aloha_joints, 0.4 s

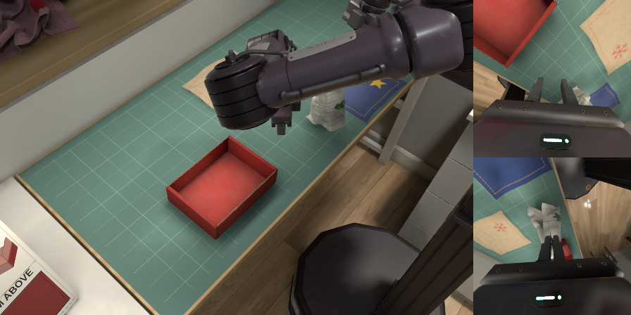R joints 38 46 -57 121 -81 -24 78, 340 -80 252, -1 33 -94, -94 32 12, 5. L joints 60 43 -100 100 -51 -20 -3, 389 117 125, 4 -21 -98, 64 -75 19, 35. Torso joints 921. Base. Camera -25 783 979, 39 -47 -79, -74 -67 3
[1.050, 0.755, -1.742, 1.745, -0.886, -0.352, -0.046, 0.32, 0.658, 0.802, -0.991, 2.110, -1.421, -0.416, 1.362, 0.04, 0.921, 0.000, 0.000, 0.000]

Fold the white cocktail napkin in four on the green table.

[1.050, 0.756, -1.742, 1.745, -0.886, -0.352, -0.046, 0.32, 0.885, 0.928, -1.073, 2.210, -1.347, -0.178, 1.282, 0.06, 0.921, 0.000, 0.000, 0.000]
